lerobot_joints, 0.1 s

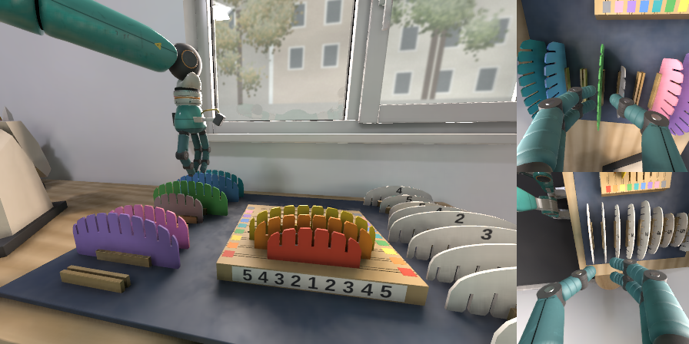R joints 123 100 -75 124 112 -94 52, 398 -304 265, 7 1 -100, 100 1 7, 19, tips 0 -19 145, 12 18 147, -12 18 147. L joints 116 68 -91 83 -79 78 -140, 598 267 136, 7 1 -100, -100 -1 -7, 19, tips 0 19 145, 12 -18 147, -12 -18 146. Torso joints 400. Base. Head 12 12. Camera 189 19 220, 96 20 -21, 21 -98 0
{"right_j1.pos": 123.0, "right_j2.pos": 100.4, "right_j3.pos": -74.8, "right_j4.pos": 124.0, "right_j5.pos": 112.5, "right_j6.pos": -94.5, "right_j7.pos": 52.2, "right_grip.pos": 15, "right_thumb_x.pos": 0.0, "right_thumb_y.pos": -18.6, "right_thumb_z.pos": 145.4, "right_index_x.pos": 11.5, "right_index_y.pos": 17.6, "right_index_z.pos": 146.8, "right_middle_x.pos": -11.5, "right_middle_y.pos": 17.6, "right_middle_z.pos": 146.8, "left_j1.pos": 116.2, "left_j2.pos": 68.1, "left_j3.pos": -91.4, "left_j4.pos": 83.3, "left_j5.pos": -78.9, "left_j6.pos": 78.4, "left_j7.pos": -140.2, "left_grip.pos": 15, "left_thumb_x.pos": 0.0, "left_thumb_y.pos": 18.6, "left_thumb_z.pos": 145.3, "left_index_x.pos": 11.5, "left_index_y.pos": -17.9, "left_index_z.pos": 146.7, "left_middle_x.pos": -11.5, "left_middle_y.pos": -17.5, "left_middle_z.pos": 146.3, "t1.pos": 399.7, "forward.pos": 0.0, "left.pos": 0.0, "turn_left.pos": 0.0, "pan.pos": 11.8, "tilt.pos": 11.9}

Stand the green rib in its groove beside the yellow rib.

{"right_j1.pos": 123.1, "right_j2.pos": 100.5, "right_j3.pos": -74.7, "right_j4.pos": 124.0, "right_j5.pos": 112.5, "right_j6.pos": -94.5, "right_j7.pos": 52.2, "right_grip.pos": 16, "right_thumb_x.pos": 0.0, "right_thumb_y.pos": -18.9, "right_thumb_z.pos": 146.2, "right_index_x.pos": 11.5, "right_index_y.pos": 18.0, "right_index_z.pos": 146.9, "right_middle_x.pos": -11.5, "right_middle_y.pos": 18.0, "right_middle_z.pos": 146.9, "left_j1.pos": 114.4, "left_j2.pos": 68.5, "left_j3.pos": -91.3, "left_j4.pos": 80.1, "left_j5.pos": -79.3, "left_j6.pos": 77.5, "left_j7.pos": -144.1, "left_grip.pos": 15, "left_thumb_x.pos": 0.0, "left_thumb_y.pos": 18.5, "left_thumb_z.pos": 145.2, "left_index_x.pos": 11.5, "left_index_y.pos": -18.0, "left_index_z.pos": 146.7, "left_middle_x.pos": -11.5, "left_middle_y.pos": -17.7, "left_middle_z.pos": 146.3, "t1.pos": 399.5, "forward.pos": 0.1, "left.pos": 0.0, "turn_left.pos": 0.0, "pan.pos": 11.8, "tilt.pos": 11.9}
